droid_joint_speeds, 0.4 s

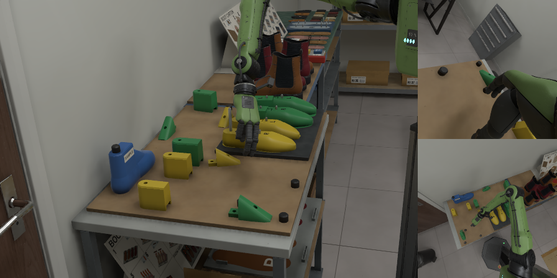R joints -51 109 113 6 52, 399 -332 123, 19 -10 -98, 46 89 0, 81, tips 15 -1 125, 24 94 125, 6 95 125, -10 41 67. Torso joints 804. Base. Camera 1203 744 746, -49 -77 -41, -83 56 -7

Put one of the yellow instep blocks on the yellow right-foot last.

[-0.07, -0.12, -0.67, 0.64, -0.03, 0.42, -0.001, 0.028, 0.000, 0.000, -0.024, 0.000, 0.000, -0.024, 0.000, 0.000, 0.000, 0.000, 0.000, 0.000, 0.000, 0.000]
